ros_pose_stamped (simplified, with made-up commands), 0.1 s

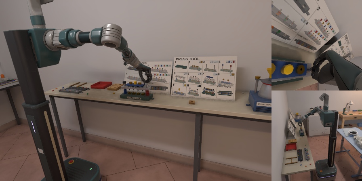R 413 -540 137, -16 -28 -95, 87 -49 0, 20, tips 16 28 124, 24 62 125, 6 63 125, -10 43 56, -22 42 51. Base. Camera -671 -994 457, 85 43 -31, 43 -90 -8
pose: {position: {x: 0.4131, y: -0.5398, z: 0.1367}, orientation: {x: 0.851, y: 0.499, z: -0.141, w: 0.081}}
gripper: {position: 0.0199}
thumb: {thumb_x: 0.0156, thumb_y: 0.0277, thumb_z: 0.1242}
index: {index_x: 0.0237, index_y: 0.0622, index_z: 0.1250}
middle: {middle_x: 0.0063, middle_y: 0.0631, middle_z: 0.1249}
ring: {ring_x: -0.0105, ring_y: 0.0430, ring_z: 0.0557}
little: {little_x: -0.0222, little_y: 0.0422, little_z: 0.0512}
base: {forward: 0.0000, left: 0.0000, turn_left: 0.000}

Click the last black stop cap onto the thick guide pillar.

pose: {position: {x: 0.4122, y: -0.5402, z: 0.1366}, orientation: {x: 0.850, y: 0.499, z: -0.146, w: 0.085}}
gripper: {position: 0.0046}
thumb: {thumb_x: 0.0161, thumb_y: 0.0374, thumb_z: 0.1219}
index: {index_x: 0.0232, index_y: 0.0590, index_z: 0.1233}
middle: {middle_x: 0.0058, middle_y: 0.0575, middle_z: 0.1224}
ring: {ring_x: -0.0107, ring_y: 0.0433, ring_z: 0.0556}
little: {little_x: -0.0218, little_y: 0.0422, little_z: 0.0512}
base: {forward: 0.0000, left: -0.0001, turn_left: 0.000}
